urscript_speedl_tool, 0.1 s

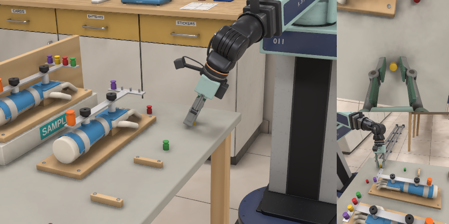R 48 510 1245, -42 90 11, 26 0 96, 28. Camera 516, -1 37 93, 100 2 0

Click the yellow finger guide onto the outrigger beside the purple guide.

speedl(in_tool([0.000, 0.000, 0.000, 0.00, 0.00, 0.00]), a=5)
rq_move(255)
